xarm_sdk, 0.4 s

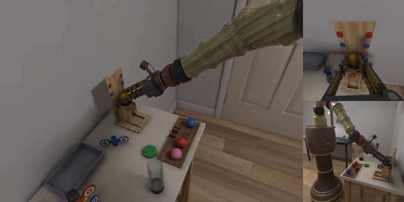R 879 116 141, 67 47 -57, 57 -82 -1, 34. Camera 287 390 667, 63 -42 -66, -60 -80 -7
arm.set_servo_cartesian([879.2, 115.9, 141.2, -179.2, -55.2, 33.9])
arm.set_gripper_position(216)

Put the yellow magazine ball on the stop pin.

arm.set_servo_cartesian([879.7, 115.4, 141.5, -179.2, -55.2, 33.8])
arm.set_gripper_position(462)
